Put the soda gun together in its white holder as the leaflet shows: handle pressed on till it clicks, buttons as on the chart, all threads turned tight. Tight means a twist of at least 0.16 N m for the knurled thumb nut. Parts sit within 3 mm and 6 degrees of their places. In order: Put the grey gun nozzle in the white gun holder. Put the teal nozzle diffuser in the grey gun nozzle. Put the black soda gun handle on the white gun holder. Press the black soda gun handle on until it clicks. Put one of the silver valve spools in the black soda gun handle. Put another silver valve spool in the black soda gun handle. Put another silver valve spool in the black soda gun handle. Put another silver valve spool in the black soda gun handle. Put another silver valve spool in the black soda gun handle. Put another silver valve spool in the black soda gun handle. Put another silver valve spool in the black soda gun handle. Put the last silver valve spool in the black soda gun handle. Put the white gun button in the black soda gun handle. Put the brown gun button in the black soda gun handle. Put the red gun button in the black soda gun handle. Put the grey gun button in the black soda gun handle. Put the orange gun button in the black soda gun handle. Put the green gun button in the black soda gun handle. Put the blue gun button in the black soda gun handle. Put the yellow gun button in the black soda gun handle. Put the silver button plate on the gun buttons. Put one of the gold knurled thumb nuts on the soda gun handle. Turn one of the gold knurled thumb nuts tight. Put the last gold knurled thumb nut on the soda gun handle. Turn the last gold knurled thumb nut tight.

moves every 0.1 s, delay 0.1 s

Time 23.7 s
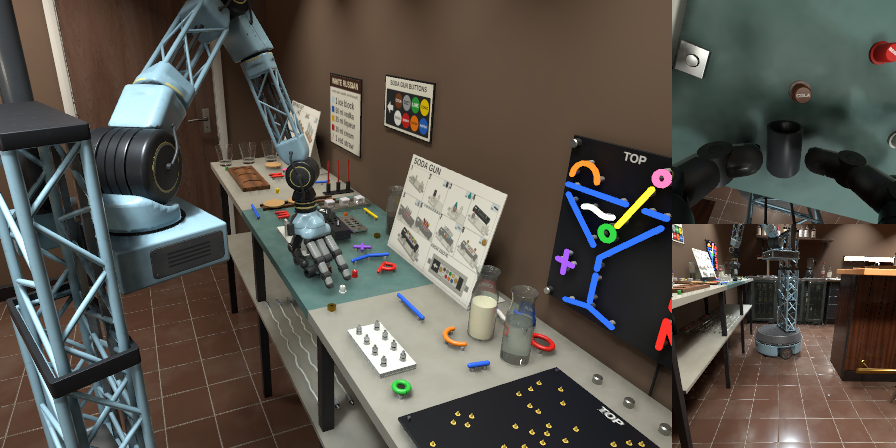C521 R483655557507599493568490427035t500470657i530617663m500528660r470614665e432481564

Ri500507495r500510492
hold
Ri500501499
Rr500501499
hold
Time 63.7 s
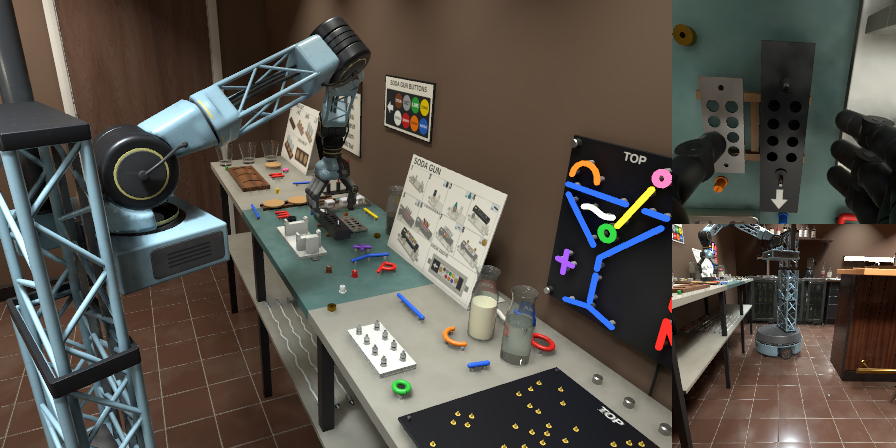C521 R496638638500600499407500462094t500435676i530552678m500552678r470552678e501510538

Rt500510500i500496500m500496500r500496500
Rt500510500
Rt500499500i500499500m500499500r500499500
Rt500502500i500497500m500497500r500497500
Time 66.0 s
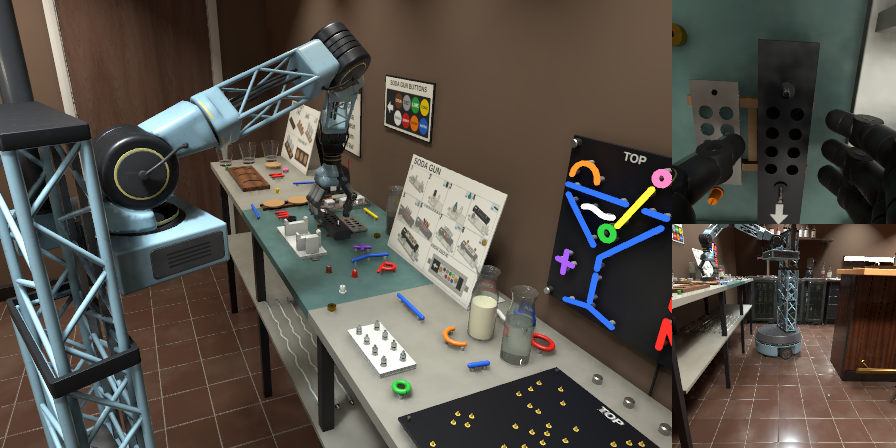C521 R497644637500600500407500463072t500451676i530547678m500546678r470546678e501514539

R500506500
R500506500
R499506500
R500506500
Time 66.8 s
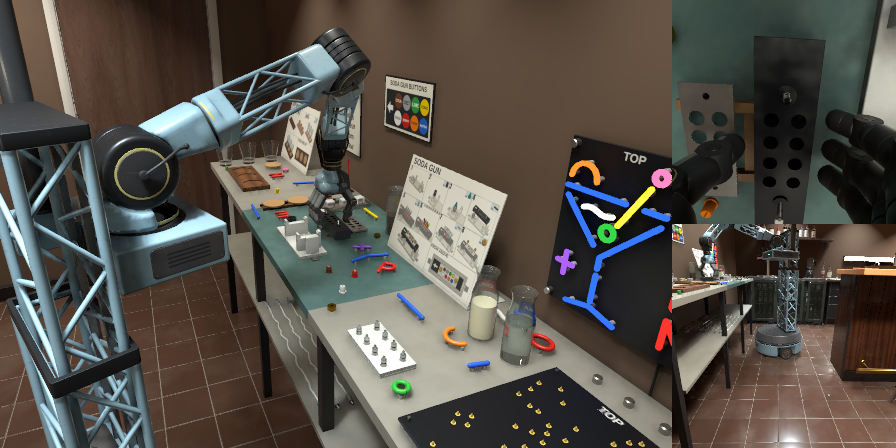C521 R496649637500600500407500463072t500451676i530547678m500546678r470546678e502516541

hold
hold
hold
Rt500503500i500497500m500497500r500497500
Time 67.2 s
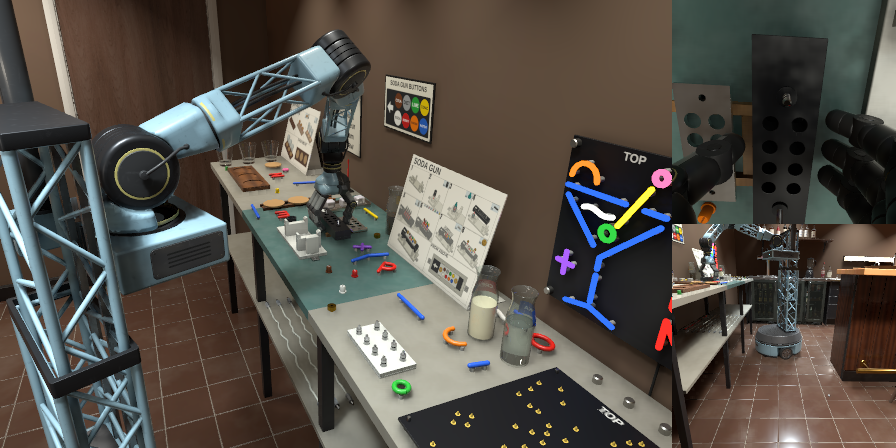C521 R496650637500600500407500463072t500451676i530547678m500546678r470546678e502517541

Rt500505500i500495500m500495500r500495500
R500500500t500505500m500495500
Rt500505500i500495500m500495500r500495500
Rt500505500i500495500m500495500r500495500
Rt500505500i500495500m500495500r500495500
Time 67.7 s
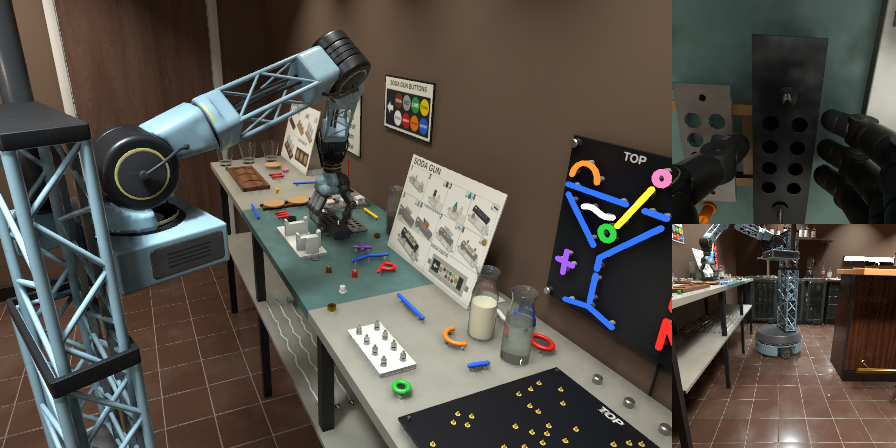C521 R496650637500600500407500463062t500456676i530541678m500541678r470541678e502517541

Rt500505500i500495500m500495500r500495500
Rt500505500i500495500m500495500r500495500
Rt500505500i500495500m500495500r500495500
Rt500501500i500495500m500499500r500499500
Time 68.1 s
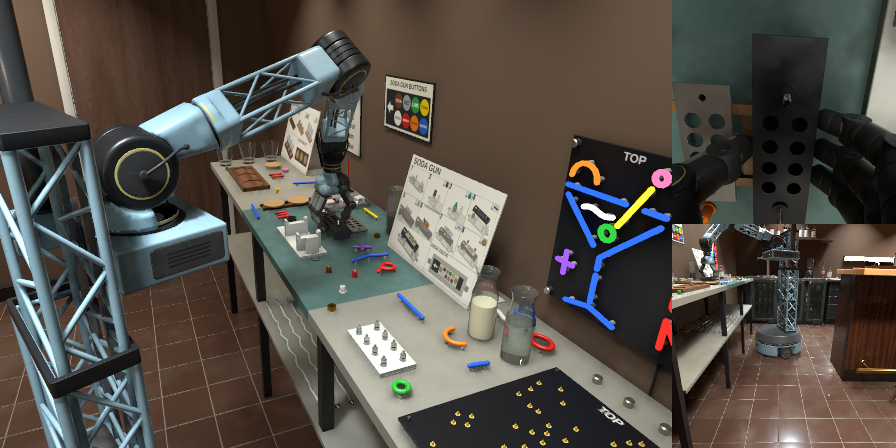C521 R496650637500600500407500463051t500461676i530535678m500535678r470535678e502517541

Rt500509498i500496499m500496499r500496499
Rt500521494i500490497m500490497r500490497
Rt500532489i500485496m500484496r500484496
Ri500484496m500484496r500484496
Rt500531489i500483496m500483496r500483496
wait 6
R500487499
R500475498
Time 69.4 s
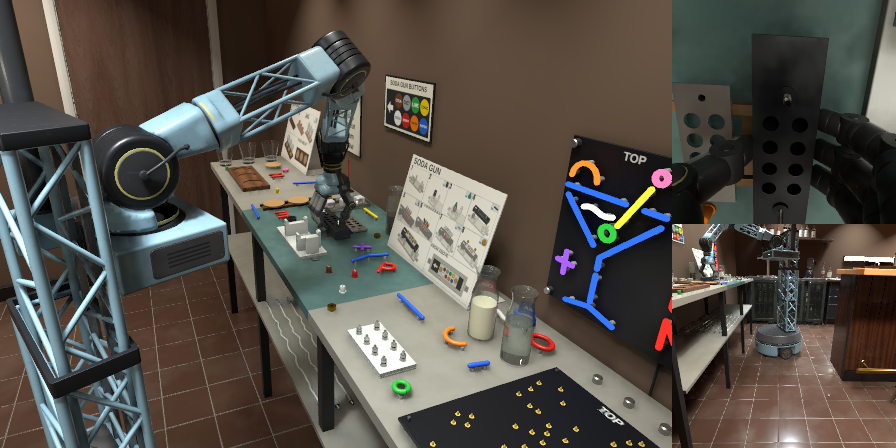C521 R496650637500600499407500463048t500463675i530534678m500534678r470534678e502516541

R499463496e500478487
R497461491
R496466484500499501500
R493475475
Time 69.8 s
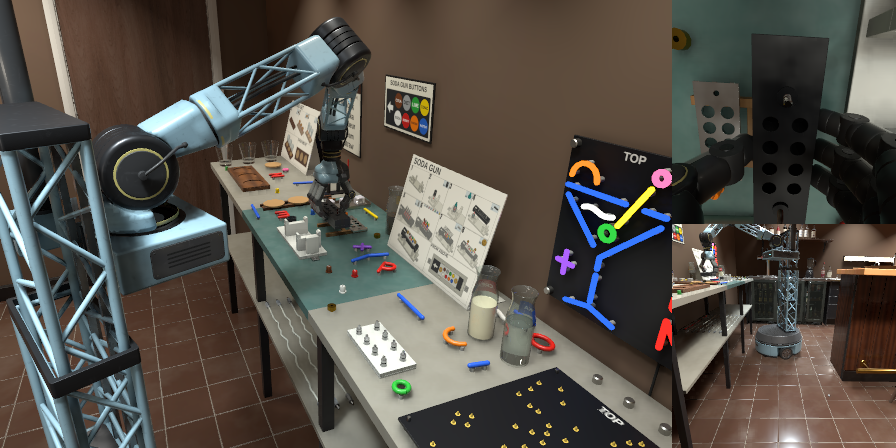C521 R496637635501600500407501462048t500463675i530534678m500534678r470534678e501506534

R492486470500499501500
R492494468500499500500
R493500472
R494502479
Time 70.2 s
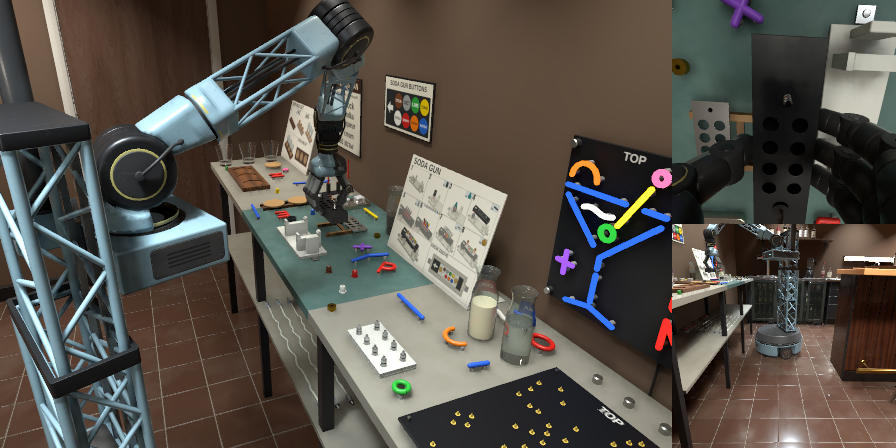C521 R493632622500600500408500461048t500463675i530534678m500534678r470534678e502497526

R497501489500500501500
hold
hold
hold
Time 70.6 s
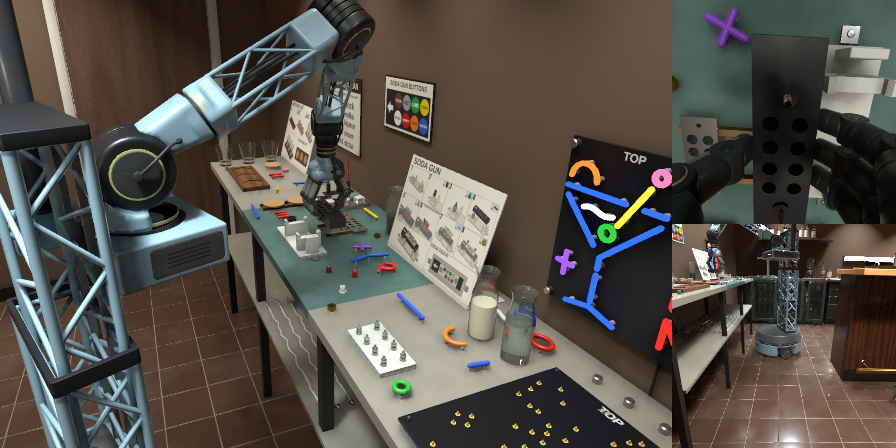C521 R492633618500600500408500461048t500463675i530534678m500534678r470534678e502496524

hold
R490499497
R480499494
R471500493501499500500e495492501
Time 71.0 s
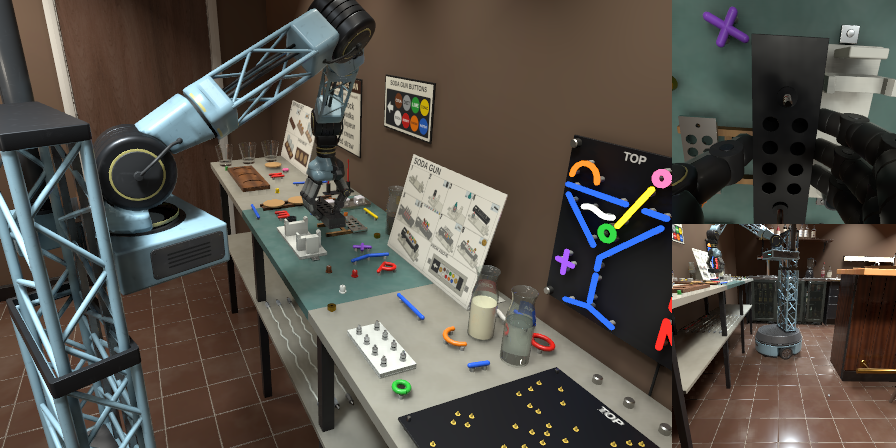C521 R489633617500600499408499461048t500463675i530534678m500534678r470534678e501495525

R469500493
R470500492501500501500
R472500493501500501500
R476501494
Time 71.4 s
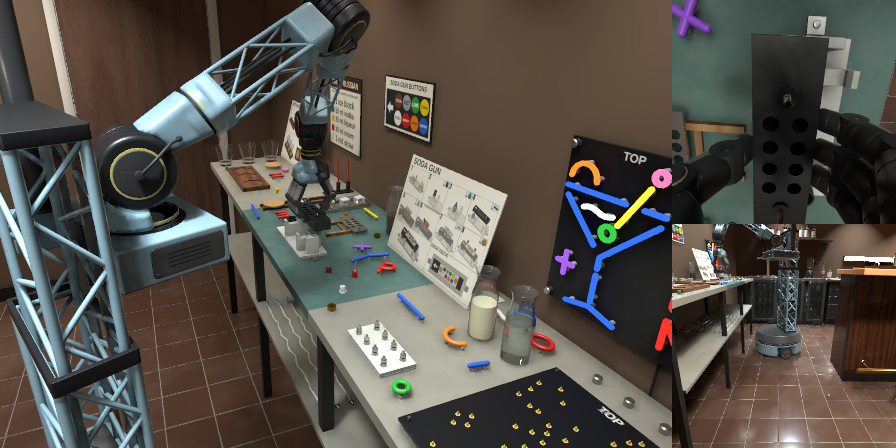C521 R477634614499600501408500460048t500463675i530534678m500534678r470534678e498491526

R483503496
R492501498
hold
R500498500
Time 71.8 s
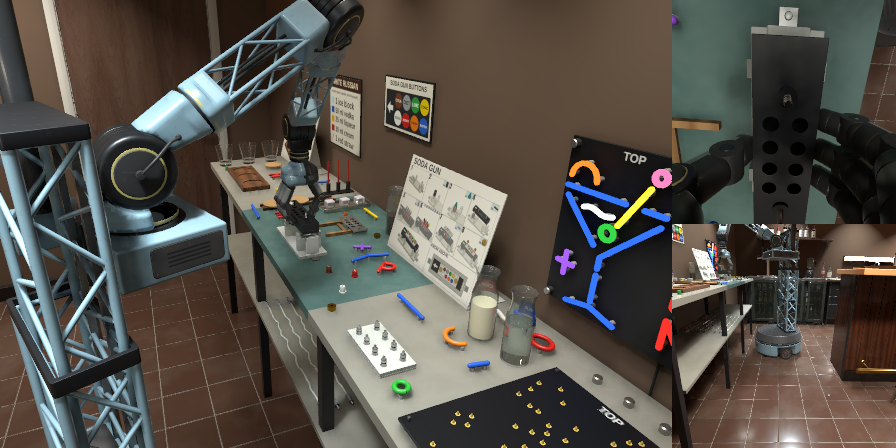C521 R471635613499600501408500460048t500463675i530534678m500534678r470534678e497490528

hold
hold
hold
R500499499
R500501499
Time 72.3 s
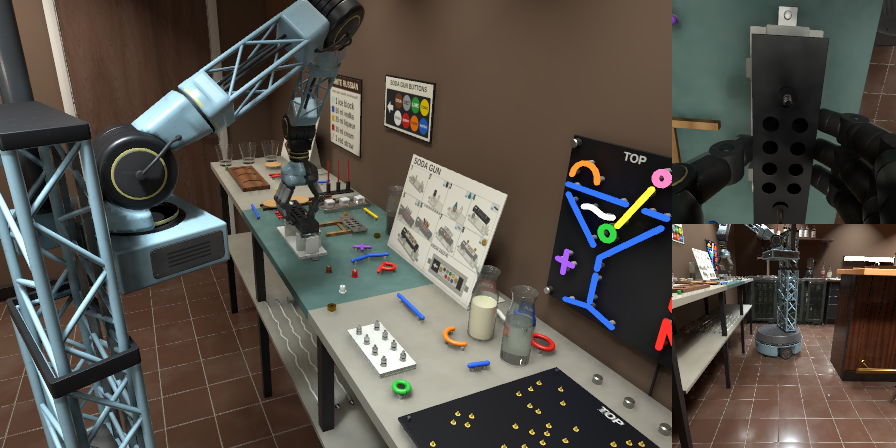C521 R471635613499600501408499460048t500463675i530534678m500534678r470534678e497491528

R501503500
R500504500
R500504500
R500504499
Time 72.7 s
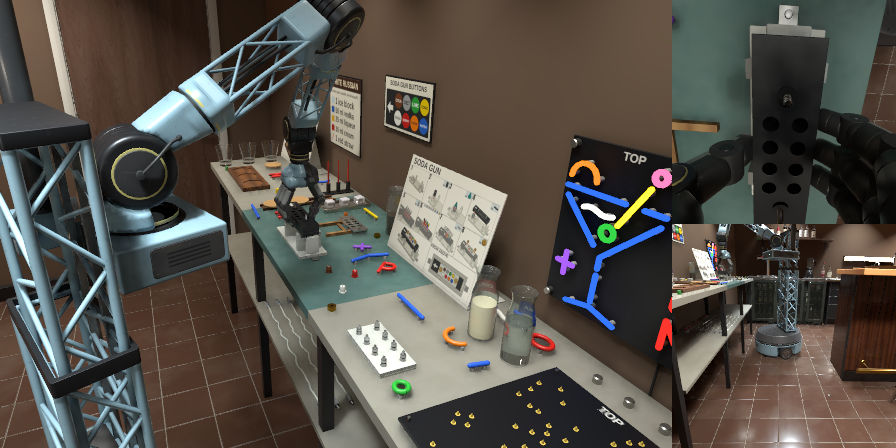C521 R471637613499600501408499460048t500463675i530534678m500534678r470534678e497492528

R500504500
R500504500
R499504500
R500504499
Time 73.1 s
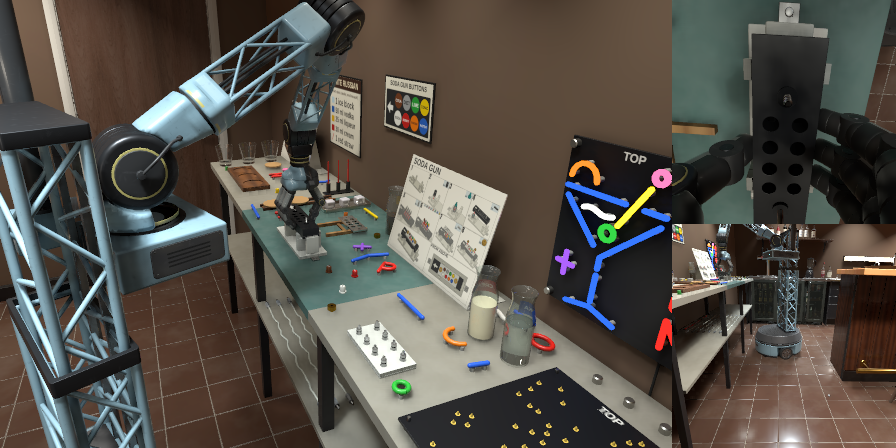C521 R471639613499600501408499460048t500463675i530534678m500534678r470534678e497493529

R500503499
R500498500
hold
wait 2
R500499499
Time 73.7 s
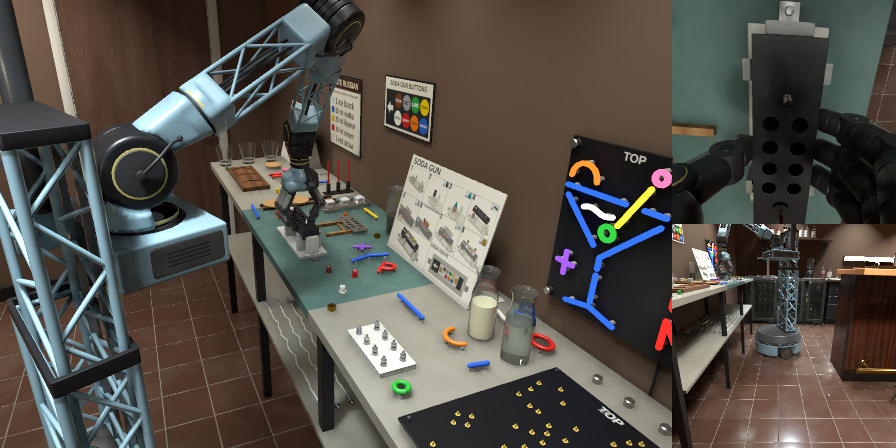C521 R471640613499600501408499460047t500463675i530534678m500534678r470534678e497493530

hold
Rt500528491i500484496
R499500500t500514496i500492498m500492498r500492498
Rt500499500i500500501m500500501r500500501
Ri500501500m500501500r500501500
Rm500501500r500501500
Rt500501500i500501500m500501500r500501500
Rt500499500i500502500m500502500r500502500
Rt500496500i500506500m500506500r500506500
Rt500493500i500507500m500506500r500506500
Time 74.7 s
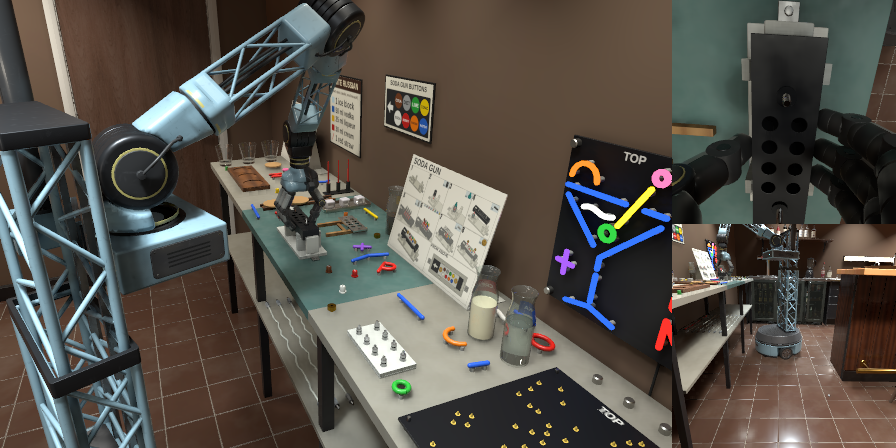C521 R471640613499600501408499460055t500459676i530538678m500538678r470538678e497493530

Ri500505500
Rt500497500
hold
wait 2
R500493499
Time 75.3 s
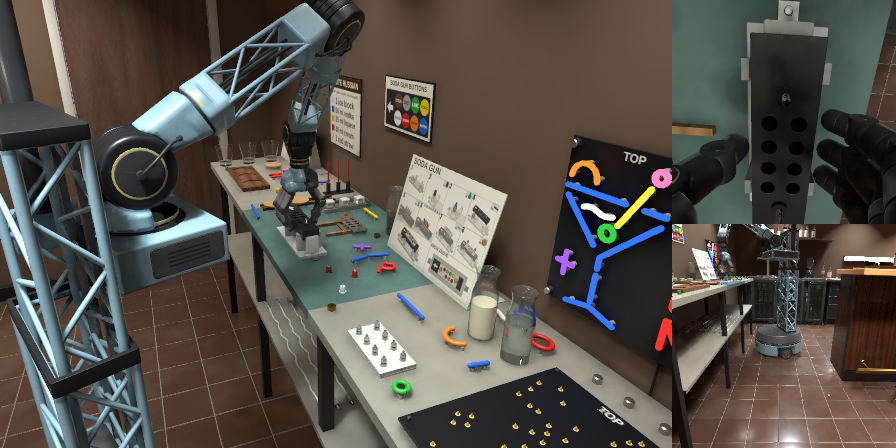C521 R471640613499600501408499460064t500455676i530542678m500542678r470542678e497493530

R500485499
R500479500
R500479500
R501486500
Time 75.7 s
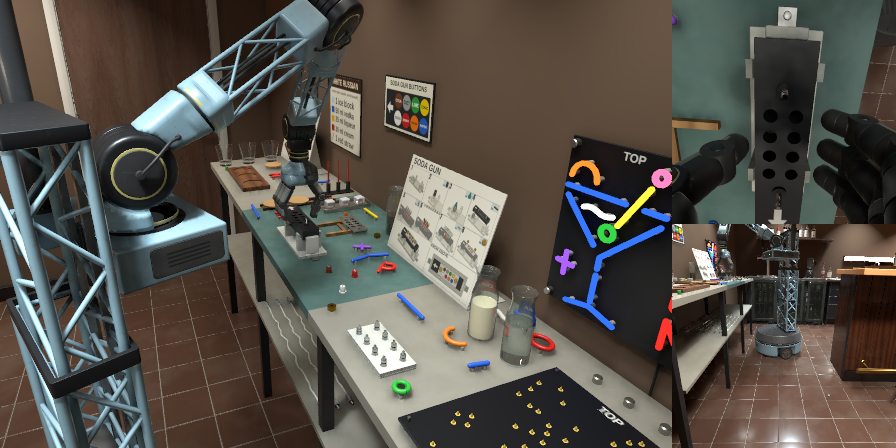C521 R471633613499600501408500460064t500455676i530542678m500542678r470542678e496489527

hold
hold
hold
hold
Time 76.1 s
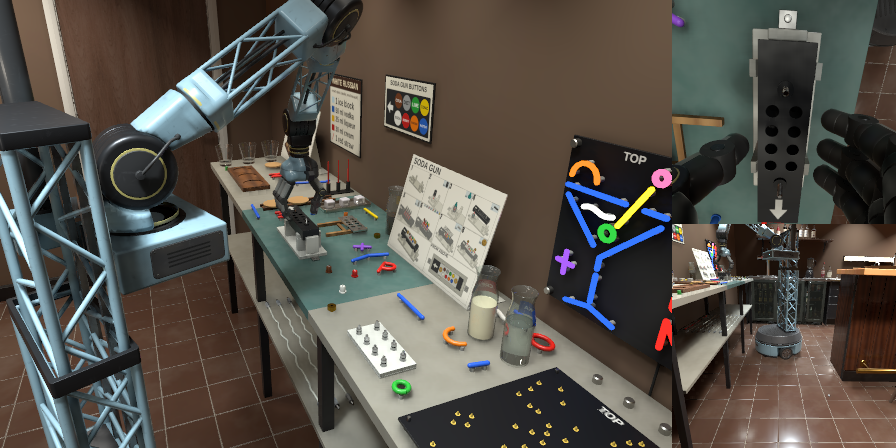C521 R471631613499600501408499460064t500455676i530542678m500542678r470542678e496488526

R500499500
R498495505t500503500i500496500m500496500r500496500
R494486512500501500500t500507500i500493500m500493500r500493500
R489484523500504500500t500510500i500490500m500490500r500490500
R483489536499508500500t500512500i500489500m500489500r500489500
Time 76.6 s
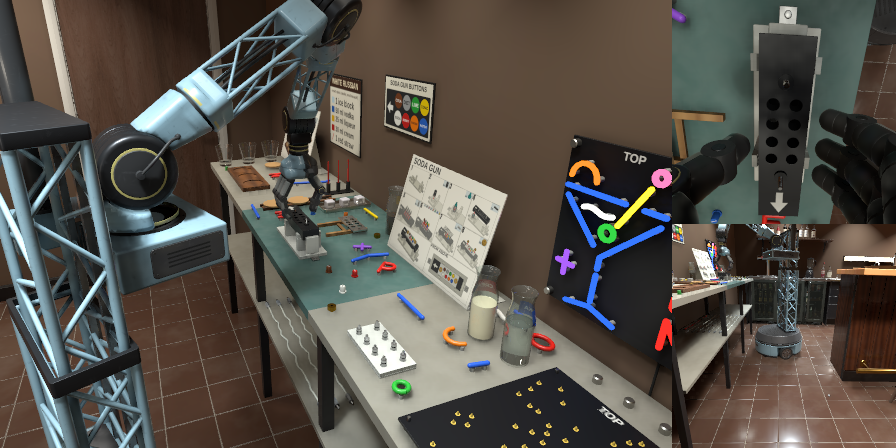C521 R470628616499600501408499461056t500458676i530538678m500538678r470538678e494487528

R480498543499510500500t500512500i500488500m500488500r500488500e484514534
R480503544499511499500t500512500i500488500m500488500r500488500e484517535
R484509534500508499500t500512500i500488500m500488500r500488500
R490514522500504500500t500511500i500494500m500494500r500494500
